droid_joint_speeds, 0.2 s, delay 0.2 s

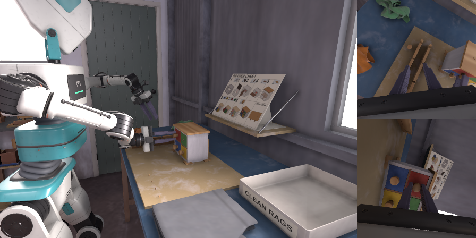R joints 66 -16 -120 72 -19 -87 -161, 548 175 118, 98 20 0, -3 15 99, 25. L joints 97 80 -93 130 67 -81 -81, 449 363 182, 45 14 -88, 68 -69 24, 40. Torso joints 368. Base. Camera 411 -871 448, 15 96 -22, 99 -16 0

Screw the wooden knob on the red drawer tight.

[-0.10, 0.05, 0.14, 0.00, -0.14, 0.05, 0.43, 0.85, 0.00, 0.00, 0.00, 0.00, 0.00, 0.00, 0.00, 0.69, 0.000, 0.000, 0.000, 0.00]
